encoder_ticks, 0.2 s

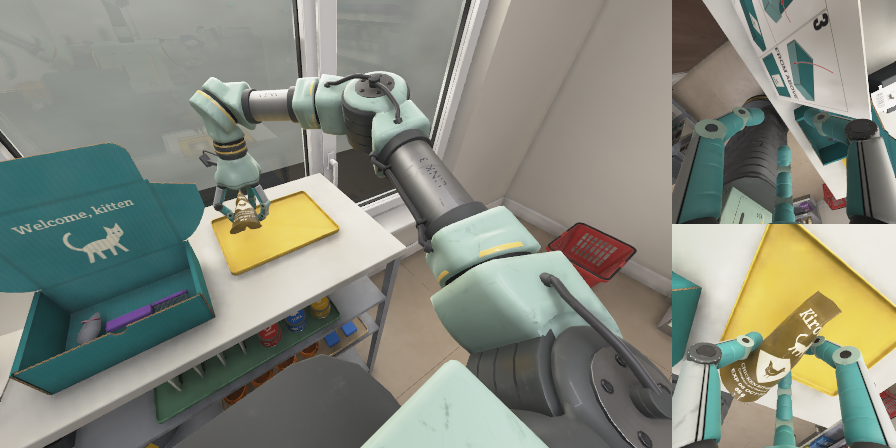R joints 108 22 -110 68 -102 102 -78, 606 -165 911, 0 -1 -100, -3 -100 1, 43, tips 0 -36 147, 19 13 146, -26 16 146. L joints 143 42 -128 77 -98 124 -21, 490 349 1112, 0 0 -100, 100 -6 0, 52, tips 0 34 147, 30 -17 147, -30 -17 147. Torso joints 243. Base. Camera 95 -49 1287, 61 -45 -65, -59 -81 0
3276,2301,797,2823,886,3208,1163,43,0,-36,147,19,13,146,-26,16,146,3672,2525,592,2927,929,3461,1806,52,0,34,147,30,-17,147,-30,-17,147,243,0,0,2048

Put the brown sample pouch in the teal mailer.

3311,2304,798,2839,893,3240,1181,42,0,-34,147,19,11,146,-26,15,146,3672,2525,592,2928,929,3461,1806,53,0,34,147,30,-17,147,-30,-17,147,243,0,0,2048
